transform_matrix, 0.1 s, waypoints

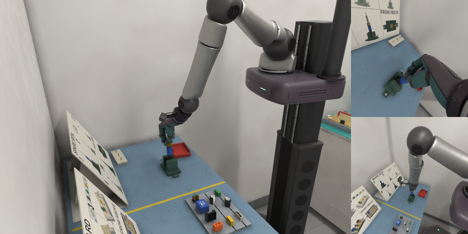R 500 -50 136, 2 0 -100, 48 -88 1, 0, tips 23 47 120, 21 52 123, 4 62 126, -12 52 122, -28 55 109. Base. Camera 659 914 660, -19 -91 -38, -98 21 -3
matrix: 0.876 0.482 0.017 0.500 0.482 -0.876 0.001 -0.050 0.015 0.008 -1.000 0.136; gripper: 0.000; thumb: 0.023 0.047 0.120; index: 0.021 0.052 0.123; middle: 0.004 0.062 0.126; ring: -0.012 0.052 0.122; little: -0.028 0.055 0.109
base: 0.000 0.000 0.000

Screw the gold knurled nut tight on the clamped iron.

matrix: 0.891 0.453 -0.001 0.492 0.453 -0.891 -0.001 -0.051 -0.002 0.000 -1.000 0.135; gripper: 0.001; thumb: 0.016 0.039 0.123; index: 0.021 0.053 0.124; middle: 0.005 0.056 0.125
base: 0.000 0.000 0.001
